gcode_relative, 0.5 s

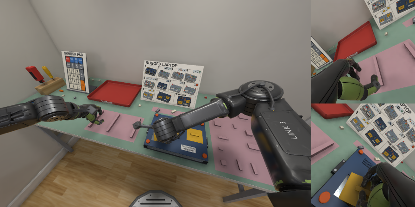R 405 -31 840, 0 -1 -100, 99 -17 0, 2, tips 17 33 107, 20 55 108, 7 45 62, -10 43 56, -22 42 51. L 430 300 906, -1 1 -100, -100 -1 1, 18, tips 51 -45 108, 17 -100 119, 4 -55 110, -10 -41 88, -21 -38 70. Base. Head 0 42. Camera 105 2 1324, 74 0 -67, 0 -100 0

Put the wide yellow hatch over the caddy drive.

T1 G91 G1 X0.0 Y0.0 Z0.0 A0.0 B0.0 C0.0 S0.0
T2 G91 G1 X0.0 Y0.0 Z0.0 A0.0 B0.0 C0.0 S21.6
T2 M100 (thumb) -4.5 -30.6 -19.5
T2 M100 (index) 2.5 -2.2 1.0
T2 M100 (middle) 0.2 -37.2 -5.6
T2 M100 (ring) -3.3 -67.1 -2.3
T2 M100 (little) -17.8 -69.8 1.3
